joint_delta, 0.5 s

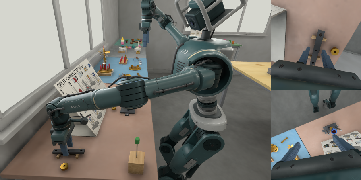R joints 131 46 -89 111 -51 107 -109, 329 -179 393, -1 0 -100, 0 100 0, 110. L joints 90 40 -116 52 107 -70 21, 579 390 33, -1 0 -100, -20 98 0, 40. Torso joints 427. Base. Camera 216 826 558, 15 -89 -44, -98 -18 2

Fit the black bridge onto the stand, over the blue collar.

R500500500499500501500500 L494496498496497506501470 T499 B500500500
